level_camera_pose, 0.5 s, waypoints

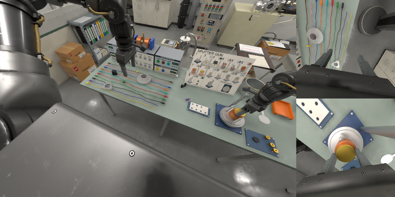R 591 565 286, 0 100 0, 80 0 60, 59. L -104 364 448, 0 100 0, -41 0 -91, 80. Base. Camera 1546, 0 82 57, 100 0 0
R648641322500600500580500560059 L474591362500600500459500409080 B500500500

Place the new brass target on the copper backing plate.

R648641322500600500580500560074
